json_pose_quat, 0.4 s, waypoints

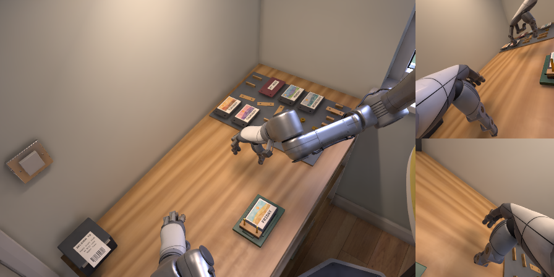R 505 -241 90, 2 -1 -100, 95 -32 2, 75, tips 11 5 134, 26 97 135, 7 97 135, -11 44 71. L 610 86 67, 5 -33 -94, -53 79 -31, 104, tips 9 10 133, 25 -112 135, 6 -113 135, -11 -113 131. Base. Camera 342 416 956, 28 -60 -75, -94 -33 -9
{"right": {"position": [0.505, -0.241, 0.090], "rotation": [0.007, 0.813, 0.582, 0.006], "gripper": 0.075, "thumb": [0.011, 0.005, 0.134], "index": [0.026, 0.097, 0.135], "middle": [0.007, 0.097, 0.135], "ring": [-0.011, 0.044, 0.071]}, "left": {"position": [0.610, 0.086, 0.067], "rotation": [0.022, 0.279, -0.945, 0.170], "gripper": 0.104, "thumb": [0.009, 0.010, 0.133], "index": [0.025, -0.112, 0.135], "middle": [0.006, -0.113, 0.135], "ring": [-0.011, -0.113, 0.131]}, "base": [0.000, 0.000, 0.000]}

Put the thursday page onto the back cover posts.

{"right": {"position": [0.545, -0.380, 0.083], "rotation": [0.010, 0.814, 0.581, 0.006], "middle": [0.007, 0.096, 0.135]}}
